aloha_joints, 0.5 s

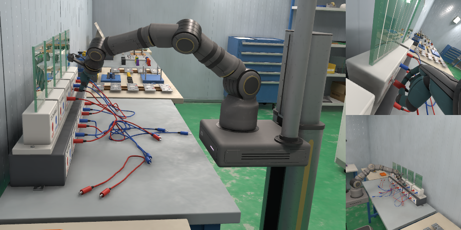R joints -19 50 -48 72 -1 46 93, 620 -192 126, 35 -3 -93, -7 -100 0, 2, tips 12 29 90, 16 49 92, 5 38 53. Torso joints 537. Base. Camera 502 1276 439, -16 -95 -26, -99 15 5
[-0.330, 0.869, -0.830, 1.254, -0.024, 0.798, 1.625, 0.02, 0.012, 0.029, 0.090, 0.016, 0.049, 0.092, 0.005, 0.038, 0.053, 0.537, 0.000, 0.000, 0.000]

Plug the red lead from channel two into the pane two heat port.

[-0.322, 0.874, -0.827, 1.229, -0.021, 0.815, 1.622, 0.00, 0.015, 0.040, 0.085, 0.018, 0.038, 0.085, 0.005, 0.038, 0.052, 0.537, 0.000, 0.000, 0.000]
